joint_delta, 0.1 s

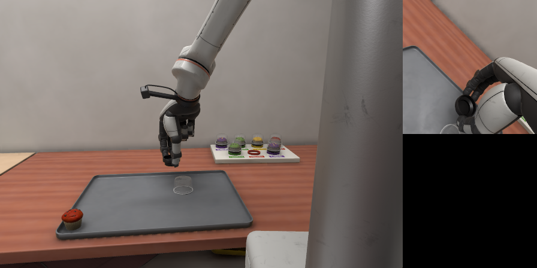R joints -36 18 115 -49 15 52, 566 354 896, 3 1 -100, 93 36 3, 44, tips 21 33 176, 34 99 178, 9 97 178, -15 59 82, -31 59 74. Torso joints 491. Base. Camera -215 249 1143, 97 2 -22, 3 -100 0

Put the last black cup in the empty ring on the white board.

R553510477574499402486t500505500i500496500m500498500r500500500l501500500 B500500500
